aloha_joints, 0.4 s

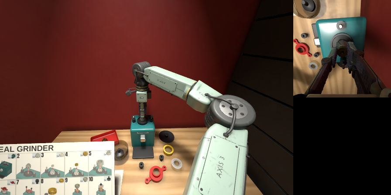R joints 24 114 -81 88 -66 99 -40, 701 213 215, 0 0 -100, 96 30 0, 21. Torso joints 601. Base. Camera 242 30 578, 83 29 -47, 33 -94 0
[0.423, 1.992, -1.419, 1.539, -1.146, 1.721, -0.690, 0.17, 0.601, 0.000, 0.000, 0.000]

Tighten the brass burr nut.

[0.423, 2.005, -1.430, 1.532, -1.136, 1.713, 0.262, 0.11, 0.599, 0.000, 0.000, 0.000]
